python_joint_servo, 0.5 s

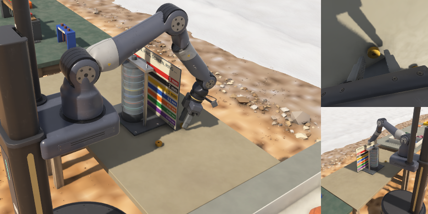R joints 7 75 66 8 59 -168, 519 -28 30, -32 15 -94, -41 -91 -1, 46. Torso joints 581. Base. Camera -413 -1075 975, 51 67 -53, 81 -58 5
arm.servo_j([0.119, 1.308, 1.153, 0.136, 1.026, -2.930])
arm.gripper.move(0.046)
torso.move(0.581)
base.move(0.000, 0.000, 0.000)

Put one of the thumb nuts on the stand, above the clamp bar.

arm.servo_j([0.116, 1.335, 1.139, 0.130, 1.008, -2.923])
arm.gripper.move(0.045)
